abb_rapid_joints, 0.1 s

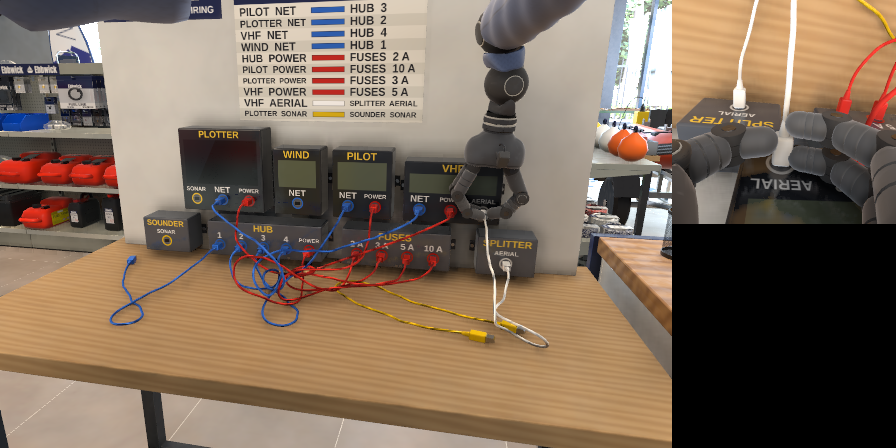R joints 104 51 -114 71 -73 14 14, 899 -569 149, 10 7 -99, -11 99 6, 6, tips 0 -16 158, 15 10 159, -15 15 160. Torso joints 731. Base. Camera -102 -538 413, 93 26 -28, 27 -96 0
MoveAbsJ [103.6,51.4,-114.0,70.9,-73.3,14.0,13.9], vmax, fine, tool0;
g_MoveTo 6.4;
Set_thumb [0.0,-16.4,158.2];
Set_index [15.2,10.3,159.5];
Set_middle [-15.2,14.7,160.4];
Set_torso [731.3];
Set_base [0.0,0.0,0.0];

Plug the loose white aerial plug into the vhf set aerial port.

MoveAbsJ [103.3,50.5,-114.0,69.2,-73.2,14.5,13.3], vmax, fine, tool0;
g_MoveTo 0.2;
Set_thumb [0.0,6.2,142.9];
Set_index [15.2,-7.6,148.4];
Set_middle [-15.2,-6.4,148.7];
Set_base [0.1,0.0,0.0];
